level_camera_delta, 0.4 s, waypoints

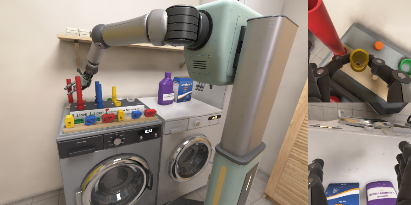R 400 198 1080, 1 100 0, -80 0 -59, 126, tips 0 -75 145, 23 74 147, 0 74 147, -23 74 147. L -532 264 1047, -59 70 39, 55 0 83, 19, tips 0 19 144, 23 -85 142, 0 -18 146, -23 -86 142. Base. Camera 409, 2 30 95, 100 -6 0

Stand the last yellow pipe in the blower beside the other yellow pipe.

R500500500500500500500 L521434480499500498485t500472485i500507504m500542474r500506502 B500500500
